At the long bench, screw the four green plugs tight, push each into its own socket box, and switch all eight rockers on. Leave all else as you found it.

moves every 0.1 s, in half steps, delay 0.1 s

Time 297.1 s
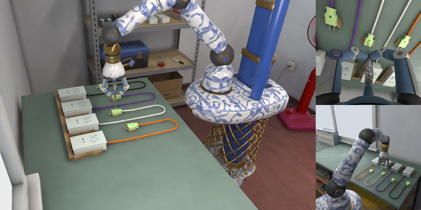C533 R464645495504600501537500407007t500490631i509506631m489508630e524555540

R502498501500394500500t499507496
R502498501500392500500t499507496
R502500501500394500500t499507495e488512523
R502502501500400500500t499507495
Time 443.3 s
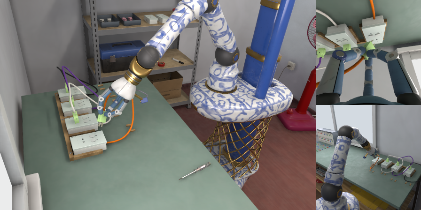C533 R458638449444580478494470405008t500484646i503502641m486509646e543554517

R456502463552424508500
R455504465550422507500
R457504466550422507500
R458506468544424507500
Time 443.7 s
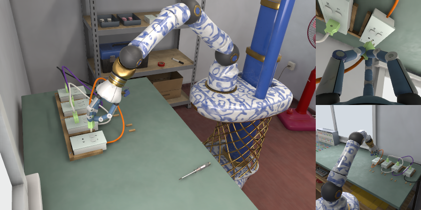C533 R450639442453586480547506412008t500484646i503501641m486509646e529567515

R464510470538434507500
R475512481526454505500i501500500m512484490
R487512489514474503500
R495506496
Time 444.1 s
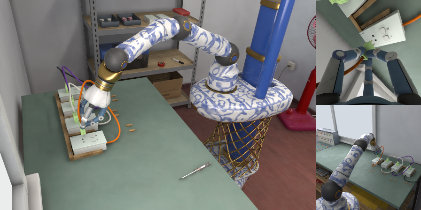C533 R444642438458589482574522437008t500484646i504502641m486509646e524579511

R499500497501498503500i495498497m512485491
hold
R500498500i498500499m512484491
hold
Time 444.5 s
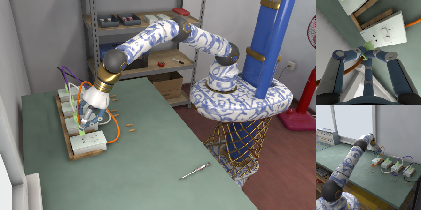C533 R444642437457588482574524437007t500484646i502501641m486508646e524579510

hold
hold
hold
R503506499499498504500
R507512498496496505500
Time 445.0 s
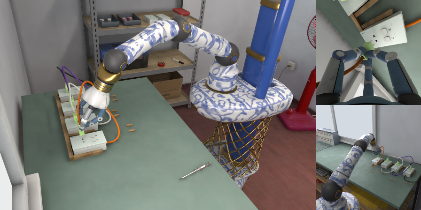C533 R444642437457588482574524437007t500484646i502501641m486508647e524578511

R508516501496496505500i500499499
R505516504496498505500t499511494i502500501m510487492
R501514503t499509495i504501502m509489494
R501510503t500507497i503502502m507492496
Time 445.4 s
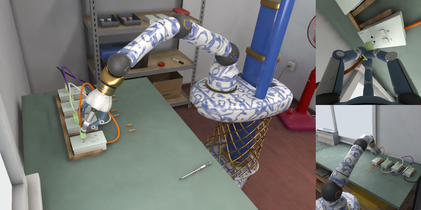C533 R445645437454586479575525438008t500484646i503501640m486508647e524576513

Ri503503502m507493496
Ri502502501
hold
hold
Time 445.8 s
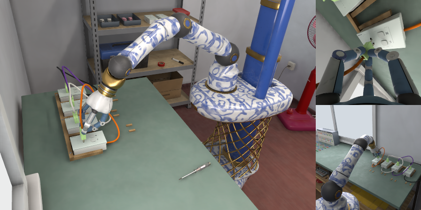C533 R445646438453586479575525438011t500484646i507504643m486509647e524575513

R500502500
hold
hold
hold
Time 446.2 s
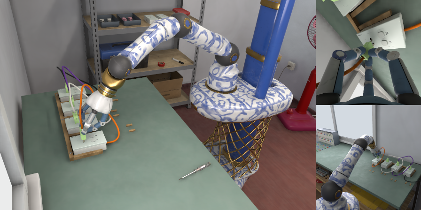C533 R445646438453586478575525438011t500484646i507504643m486509647e524576513

R500502500
R500504500
hold
Rt500508496i498499499m508491495
Rt500510495i497498498m510490494
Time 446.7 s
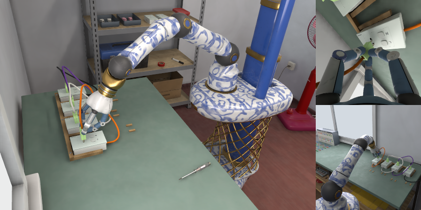C533 R445647438453586478575525438011t500484646i507504643m486509647e524576513

Rt500511495i495497497m511489493
Rt500512494i494497496m513487491
R499502502t499513494i494497497m515486490
R499500504i497498498
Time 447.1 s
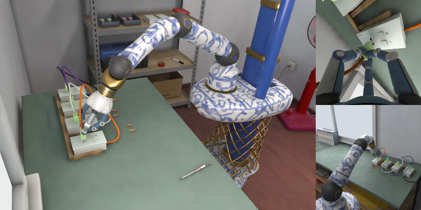C533 R445647438453586478575525438007t500485646i502501640m486509647e524576513

R496500505m514487490
R496502505t499511495i500499500m512488492
R499504502t499509496i502501502m510490494
R501508496t499510495i501500501m511489493
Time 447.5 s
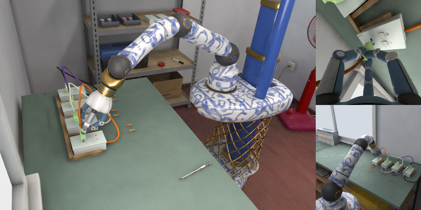C533 R445647438453586478575525438007t500485646i502501640m486509647e524575513

R501508496t499511495i499499499m513488492
Rt499512494i496498497m514487491
Rt499512494m515487490
Rt499512494
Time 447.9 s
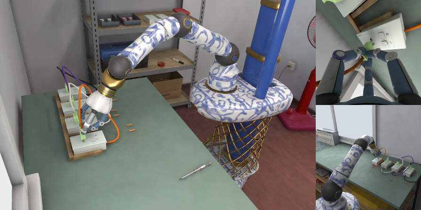C533 R445647438453586478574525438008t500485646i503501641m485509647e524576513

Rt499512494
hold
R500504500
R501500498
R501494498
R501490496500500500500
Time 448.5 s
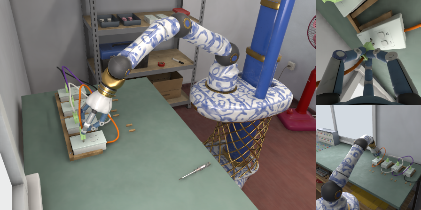C533 R445646438454586479575525438007t500485646i503502641m486509647e524576513

R499486496499500502500t499511495i500499500m512488492
R499488497t499509496i502501502m510489494
R500492500t499509496
R500496500t499509496i502501501
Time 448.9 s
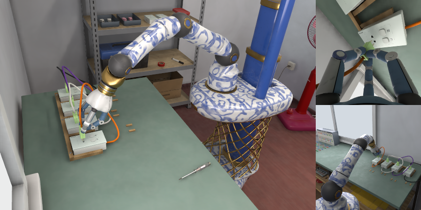C533 R445644437453585478574525438008t500485646i503502641m486510647e525575513

Ri499500499
Rt500506497i503502501m507492496
hold
hold
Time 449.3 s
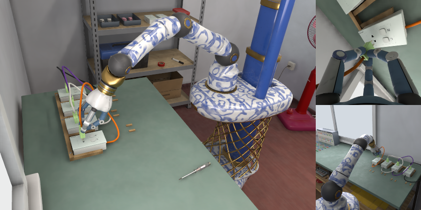C533 R445644437453585478574525438010t500485646i506503642m486510647e525575513

hold
R499504504499498497500
R498510506499498496500
R498512506
R499510502501500498500
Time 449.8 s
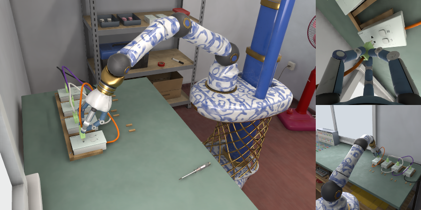C533 R444646438455586478575524439011t500485646i507504643m486510647e524576513

hold
hold
hold
hold
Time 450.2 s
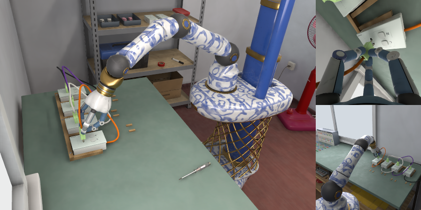C533 R444646438455587478575523439011t500485646i507504643m486510647e523576513

R500502500
hold
hold
R499500502500494500500t500508496i498498499m509490494
R499498502500488500500t500510496i496498498m511489493
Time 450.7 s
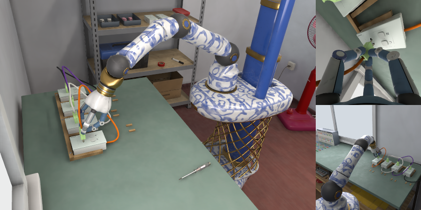C533 R444647438455586477576523439011t500484646i507504643m486509647e523576514

R499500502500490500500t499511495i495497497m512488492
R499502502t500507497i501501500m508491495
R499502502i503502502m507492496
R499502504m508491495
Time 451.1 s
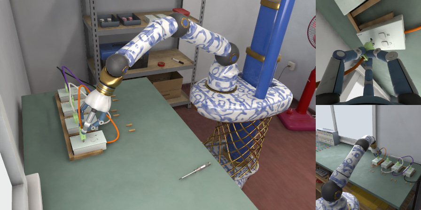C533 R444647438456586475579523443009t500485646i504503641m486510647e523576515

R498502506t500508496i499500500m510490494
R498502506t500509496i497498498m511489493
R499506502t499510495i495497497m513488492
R501508498t500506497i501500501m508491495
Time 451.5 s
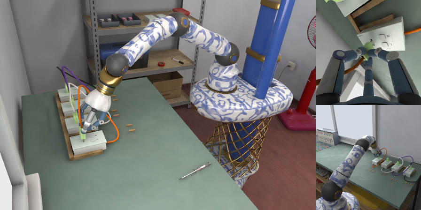C533 R444647439456586475579523443009t500485646i504503642m485510647e522576516

Ri504502502
R501502498i503502502m509491495
Rt500508497i500500499m510490494
Rt499509496i497498498m511489493
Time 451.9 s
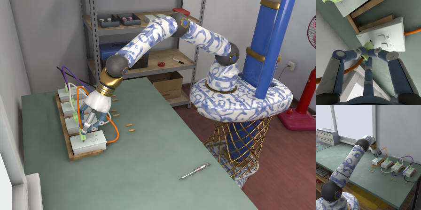C533 R444648439456586475579523443011t500485646i506504643m485509647e522576515

Rt499510495i495497497m513488492
Rt499511495i495497497m514487491
R500504500t499515492i491495494m519484487
R500508500t499519489i487493490m524481481
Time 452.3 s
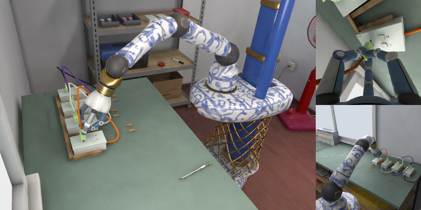C533 R444648439456586475579523443008t500485646i503502641m485509647e522576515

R500514500t499519489m525481481
R498518499t499519489
R498520499t499519489i489494491
R500520500t499519489i491495493
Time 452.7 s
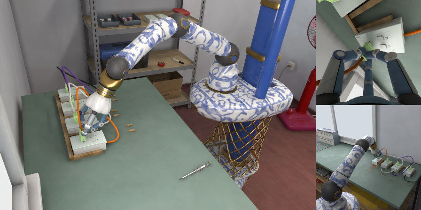C533 R444649439456586475579523443006t500486645i501500639m485509647e522577515

R500524500
R498526499
R498530499i490494493m527485482
R498526499
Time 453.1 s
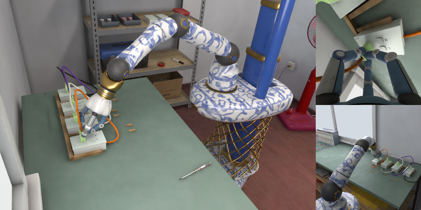C533 R444651439456586474579524443006t500485645i500500638m484508647e522577515

R498528499
hold
hold
R498514499t500524486i486492488m532483476
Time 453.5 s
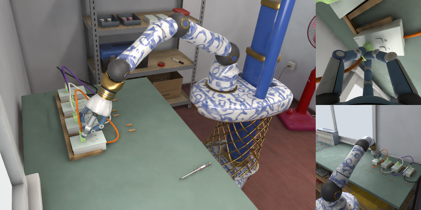C533 R444651439455585474578524443006t500485645i500500638m484508647e522577515

R500502500i484491486m531483477
R500500500t500508496i494496496m512493494
Rt500499500i501500500m499500500
Rt500498500m498500500
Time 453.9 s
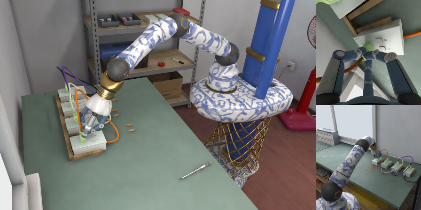C533 R445651439456586475579523443007t500485646i499500638m484509647e522577515

Rt500498500i503501501m498500500
Rt500498500i503502501m498500500
Rt500494500i509505502m496502499
Rt500491500i515508505m494504499
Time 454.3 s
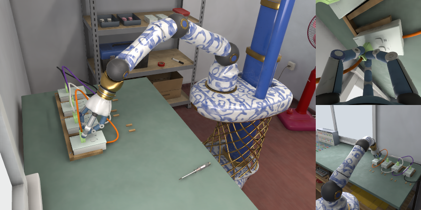C533 R445651439456586475579523443012t500482646i502501639m481509647e522577515

Rt500492501i516509506m496503500
Rt500497500i512507505m499502500
Rt500500501i508505503
hold
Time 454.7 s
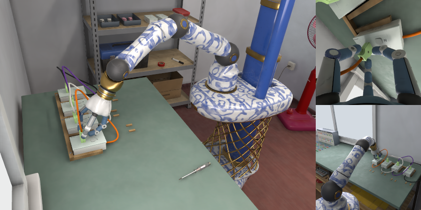C533 R445651439456586475579523443033t500474646i518511645m477513646e522577515

Ri503501501
Ri502501501
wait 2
R507488505
R514474507
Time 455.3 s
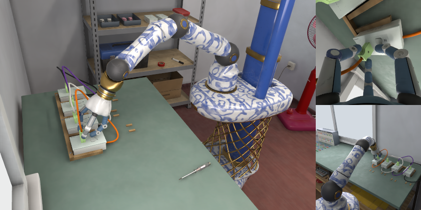C533 R444651439456586475579523443035t500474647i522513646m478513646e522577515

R523458512501496503500
R531452515507490505500t500504500i498499500m502499500
R531464513517474512500t500506500i493496500m507496500
R528486510526458522500t500506500i491495500m509495500
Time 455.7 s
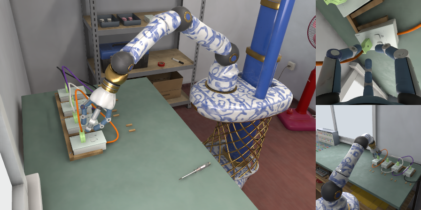C533 R450642441455586475581528448032t500476647i521512647m479512646e527567519

R523506506534444529500t500506500i496498500m504498500
R522514504539438533500t500505500i496498500m504498500
R520518503541436534500t500512494i486492492m514492492
R520518505539440533500t500502500i498499500m502499500
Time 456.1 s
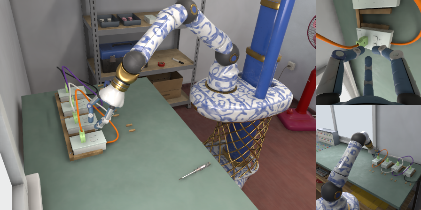C533 R454644443446581477584554493017t500484647i514508647m486508646e531562519

R516514503529454525500t500510495i488493493m512493493
R512510502519468517500t500518489i479488484m520488484
R506506502510484508500t500496502i505503503m495503503
hold
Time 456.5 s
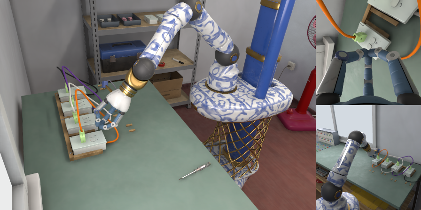C533 R457646443441576475571564529000t500493643i505503642m494503642e534560519

R500498500500500500500
hold
R498502499
R487512495
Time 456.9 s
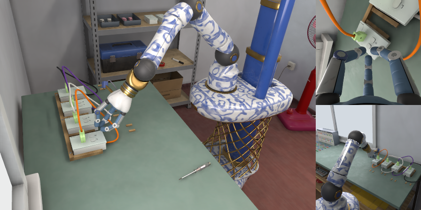C533 R457646443441576475570565530013t500485647i512507647m487507646e534560519

R475522491
R469528491
R471528492
R479526493
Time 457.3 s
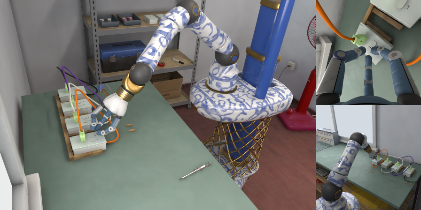C533 R453650442441577475571564530014t500485647i513507647m487507646e531564517

R489522496
R496520499
R497520501
R498518499
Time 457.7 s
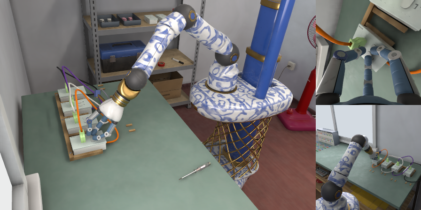C533 R450655441441576475570565530011t500485647i512505646m488505645e528568515

R498512499
R500494500i502506503m498505503
R505476504i502507503m497506503
R527456514i503506503m497506503
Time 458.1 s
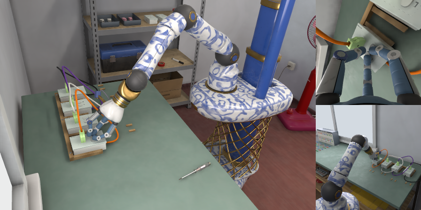C533 R450654441441576475570565530012t500485647i512506646m488506646e529567516

R546446520i501501500m499501500
R535462514i500499499m501499499
R513486507i499498499m501498499
hold
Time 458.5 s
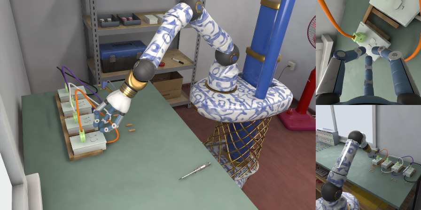C533 R457646444440576475570565530015t500485647i513509647m487508647e534560519

hold
hold
hold
R511486504
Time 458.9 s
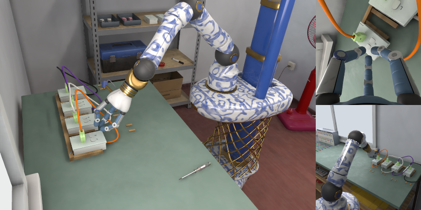C533 R457646444441576475570565530014t500485647i513508647m487508647e534560519

R526470511
R543450522
R548440534
R531446556
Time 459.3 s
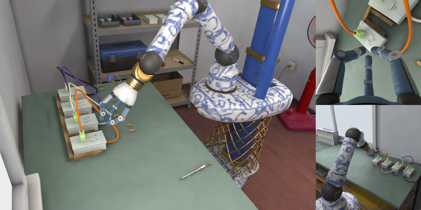C533 R464637448440576474570565529014t500485647i513508647m487507647e541552524

R507462577
R480482593
R460496601
R449512590501498498500
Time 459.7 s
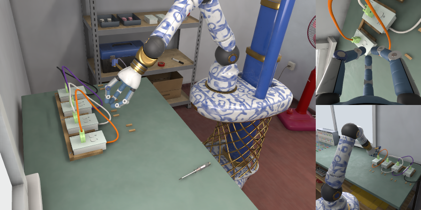C533 R462632466440576475570565530014t500485647i513508647m487507647e546545535

R445526566
R439546529
R436560501
R450556487e448544480
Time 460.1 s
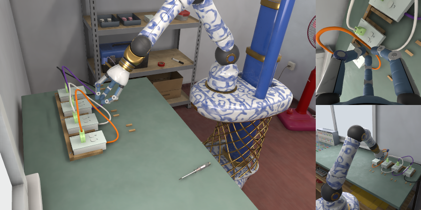C533 R449641474442577474571564530014t500485647i513508647m487507647e537551538

R467540486e464534483
R484518492e482518490
Re496504494
hold
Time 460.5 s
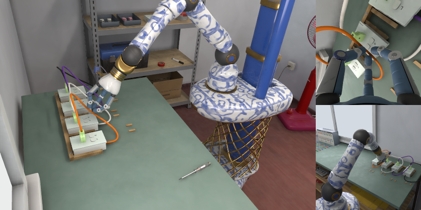C533 R445646472441577474571564530014t500485647i513508647m487507647e532556536

hold
hold
R487512493
R475524487
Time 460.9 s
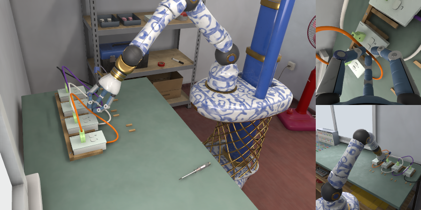C533 R444647472441577474570564530014t500485647i513508647m487507647e531556535

R467530484
R470526488
R480524491499500502500
R487524493
